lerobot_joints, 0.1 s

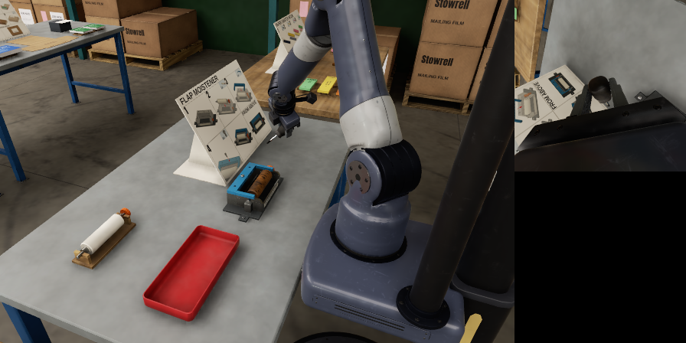R joints 41 37 101 -56 24 -43, 386 -380 136, 12 -54 -83, -74 51 -44, 35. Torso joints 589. Base. Camera 47 678 684, 32 -78 -54, -92 -38 1
{"j1.pos": 41.0, "j2.pos": 36.9, "j3.pos": 101.3, "j4.pos": -55.6, "j5.pos": 23.7, "j6.pos": -42.7, "grip.pos": 32, "t1.pos": 588.8, "forward.pos": 0.0, "left.pos": 0.0, "turn_left.pos": 0.0}

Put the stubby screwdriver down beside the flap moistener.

{"j1.pos": 45.5, "j2.pos": 39.5, "j3.pos": 95.8, "j4.pos": -36.6, "j5.pos": 24.6, "j6.pos": -56.4, "grip.pos": 0, "t1.pos": 588.8, "forward.pos": 0.0, "left.pos": 0.0, "turn_left.pos": 0.0}
